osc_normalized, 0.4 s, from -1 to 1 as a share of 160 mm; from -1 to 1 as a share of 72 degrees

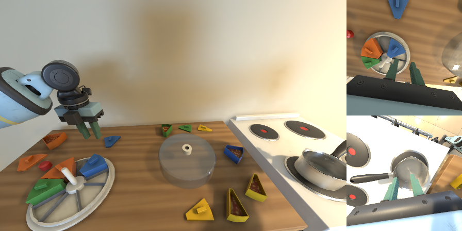R 539 -558 171, -1 -2 -100, -72 70 0, 31. L 449 350 199, 0 0 -100, 15 -99 0, 31. Base. Camera 181 14 478, 84 13 -53, 15 -99 0

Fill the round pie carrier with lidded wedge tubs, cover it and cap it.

[0.000, 0.000, 0.000, 0.000, 0.000, 0.000, 0.43, 0.000, 0.000, 0.000, 0.000, 0.000, 0.000, 0.44, 0.034, 0.078, 0.027]
